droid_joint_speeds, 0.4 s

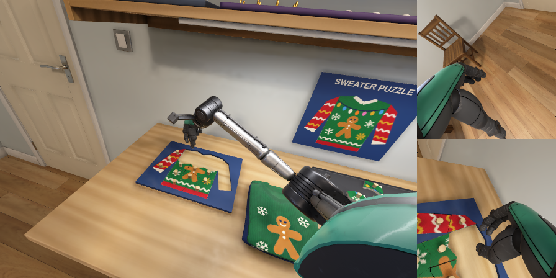R joints 48 44 -26 92 34 -77 30, 626 -329 99, 3 -2 -100, 98 -17 4, 22, tips 15 28 124, 24 65 126, 6 65 126, -10 41 66, -21 39 59. L joints -16 36 65 132 54 -99 8, 300 521 166, 1 -1 -100, -91 -41 0, 96, tips 15 12 123, 21 -106 124, 4 -106 125, -13 -107 122, -28 -104 102. Torso joints 225. Base. Head -34 27. Camera 142 -51 494, 66 -50 -56, -55 -83 8

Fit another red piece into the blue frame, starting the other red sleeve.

[-1.03, 0.78, 0.76, 0.79, 0.29, -0.03, 0.56, 0.77, 0.000, 0.000, 0.000, 0.000, 0.000, 0.000, 0.000, 0.000, 0.000, 0.000, 0.000, 0.000, 0.000, 0.000, 0.000, 0.00, 0.00, 0.00, 0.00, 0.00, 0.00, 0.00, 0.00, 0.000, 0.000, 0.000, 0.000, 0.000, 0.000, 0.000, 0.000, 0.000, 0.000, 0.000, 0.000, 0.000, 0.000, 0.000, 0.000, 0.000, 0.000, 0.000, 0.00, 0.00]
